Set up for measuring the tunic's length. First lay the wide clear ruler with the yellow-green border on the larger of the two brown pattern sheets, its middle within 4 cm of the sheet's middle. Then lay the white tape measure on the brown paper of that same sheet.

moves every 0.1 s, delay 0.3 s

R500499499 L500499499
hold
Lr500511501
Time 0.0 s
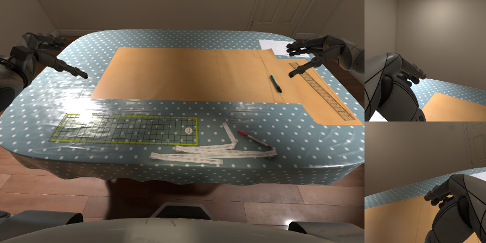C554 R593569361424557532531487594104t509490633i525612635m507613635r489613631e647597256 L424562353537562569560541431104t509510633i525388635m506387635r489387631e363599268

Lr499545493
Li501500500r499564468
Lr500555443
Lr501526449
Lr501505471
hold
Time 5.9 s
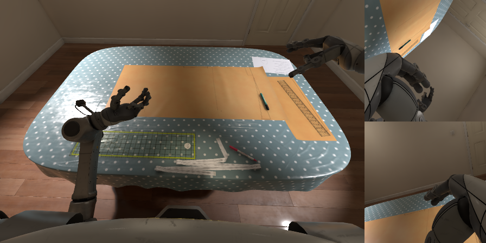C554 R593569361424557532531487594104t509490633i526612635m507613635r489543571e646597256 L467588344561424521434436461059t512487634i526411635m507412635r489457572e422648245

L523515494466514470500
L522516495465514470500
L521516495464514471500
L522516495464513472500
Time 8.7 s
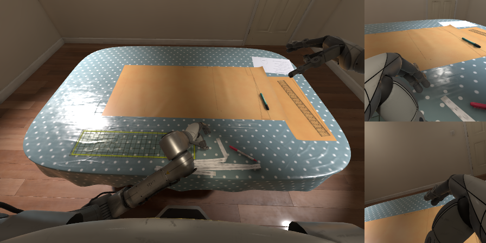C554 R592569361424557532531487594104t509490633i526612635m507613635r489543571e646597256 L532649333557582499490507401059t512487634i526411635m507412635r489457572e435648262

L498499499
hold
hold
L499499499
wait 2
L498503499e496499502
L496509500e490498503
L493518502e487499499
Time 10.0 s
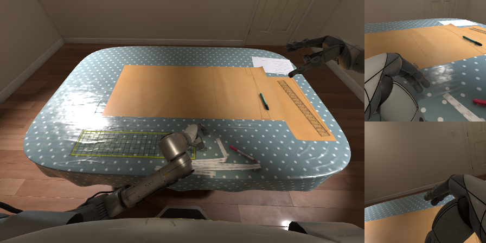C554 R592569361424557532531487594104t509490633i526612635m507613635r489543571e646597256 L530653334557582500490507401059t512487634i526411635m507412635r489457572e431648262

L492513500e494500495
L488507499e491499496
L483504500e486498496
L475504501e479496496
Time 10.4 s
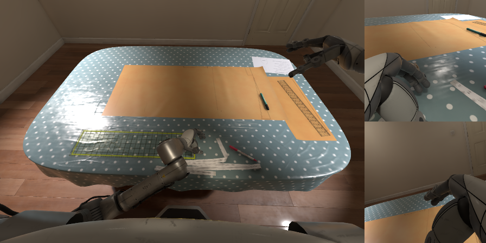C554 R592569361424557532531487594104t509490633i526612635m507613635r489543571e646597256 L527664335557582499489507401059t512487634i526411635m507412635r489457572e426648258

L467504500e472494495
L462503500e467492494
L460503501t499505501e466490493
L459503501e465488493
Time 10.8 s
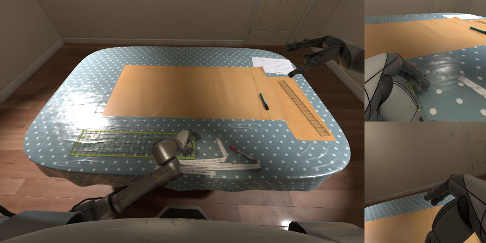C554 R592569361424557532531487594104t509490633i526612635m507613635r489543571e646598256 L521665336558581499490506401057t513484634i526411635m507412635r489457572e421647257

L459503501t499506501e465486492
L459504500t499506500e465485492
L458504500t499506500e466484491
L458504500t499506500e466482491
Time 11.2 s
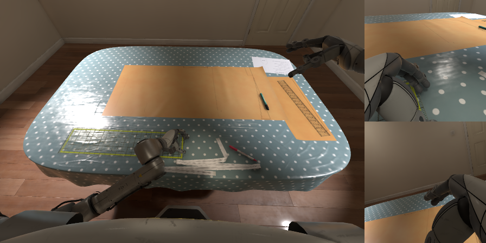C554 R592569361424557532531487594104t509490633i526612635m507613635r489543571e646597256 L503665336558581499490506401057t513484634i526411635m507412635r489457572e403641254

L459504501t499506500e467480492
L461504501t499506500
L463504501m499500500
L470504500
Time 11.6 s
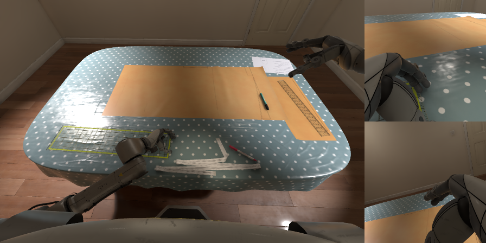C554 R592569361424557532531487594104t509490633i526612635m507613635r489543571e646598256 L489665337558581499490506401058t513486634i526411635m507412635r489457572e392636251

L479504499
L489504499
L495504499
L497504499
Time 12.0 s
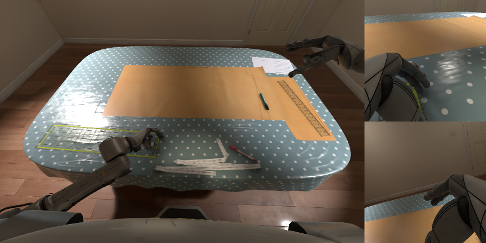C554 R593569361424557532531487594104t509490633i526612635m507613635r489543571e646598256 L474665338558581499490506401060t512487634i526411635m507411635r489457572e380626249

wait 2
L498501499t499505500i500499500m499498500
L498497499t499507499i500498500m499497500
L498490499m499497500
L496482499t500501500m500497500
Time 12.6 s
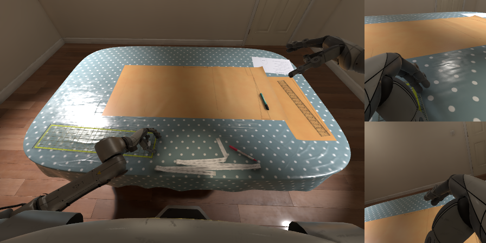C554 R593569361424557532531487594104t509490633i526612635m507613635r489543571e646598256 L472665338558581499490506401060t512488634i526411635m507411635r489457572e379626248

L490476500500500502500t500497500m501499500
L481475502499500504500t501496501m501500500
L470478505498500506500
L461481507498501508500m500501500
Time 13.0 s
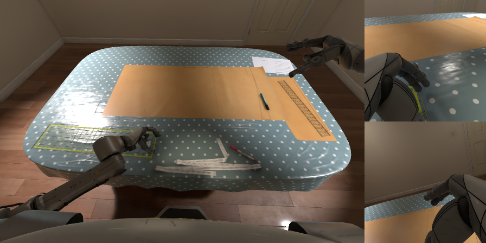C554 R593569361424557532531487594104t509490633i526612635m507613635r489543571e647597256 L471661337558582500490507401068t511494633i526410635m506408635r489457572e378624249

L451486509497501511500t500499500e467450516
L445492510496501514500e468446515
L442495511496501515500e474447513
L441496511496501515500e479449511
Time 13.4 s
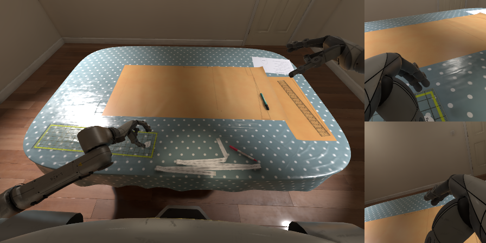C554 R593569361424557532531487594104t509490633i526612635m507613635r489543571e646597256 L459652340550587498489504401065t512490634i526409635m507408635r489457572e367612253

L440496511496500515500
L441497511496500516500
L443497511495501515500
L447497510496501514500
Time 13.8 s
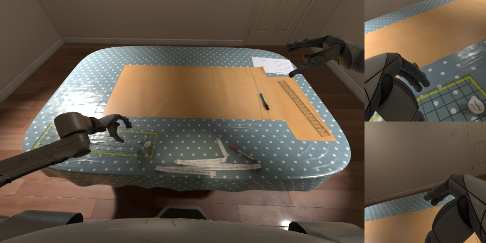C554 R593569361424557532531487594104t509490633i526612635m507613635r489543571e647597256 L435650344531595492488495401064t512489634i526409635m507409635r489457572e356589258

L455497508497500512500
L464498506498500510500
L476499504498500507500
L485499502499500505500
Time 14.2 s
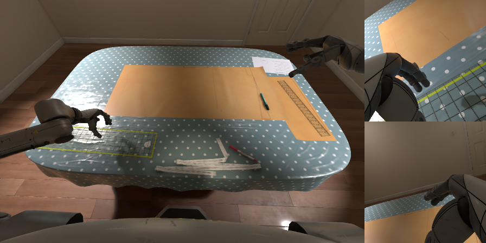C554 R593569361424557532531487594104t509490633i526612635m507613635r489543571e647597256 L407649350508599485489486402064t512489634i526409635m507409635r489457572e351571261

L493499500
L498499499
hold
hold
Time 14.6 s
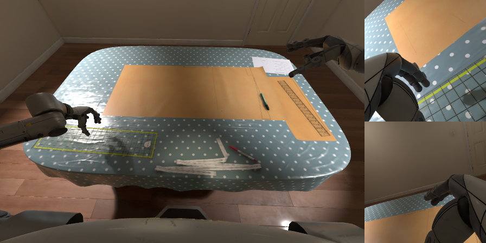C554 R593569361424557532531487594104t509490633i526612635m507613635r489543571e647597256 L397649352499599483491483402064t512489634i526409635m507409635r489457572e351569262

hold
hold
L502500499
hold
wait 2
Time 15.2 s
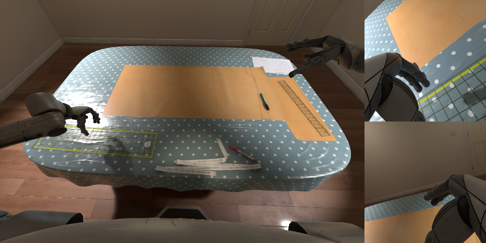C554 R593569361424557532531487594104t509490633i526612635m507613635r489543571e647597256 L397649351499599483491483402064t512489634i526409635m507409635r489457572e351569262

L500505503
L501512508
L502521513
L502527515
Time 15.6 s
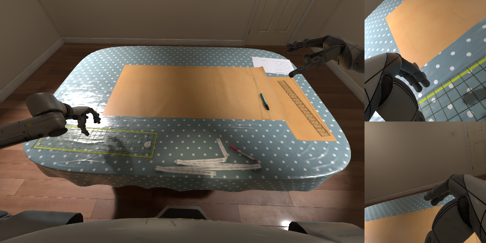C554 R593569361424557532531487594104t509490633i526612635m507613635r489543571e647597256 L397649352499599483491483402064t512489634i526409635m507409635r489457572e351569262

L501525511
L501520504
L500514498
L499510493
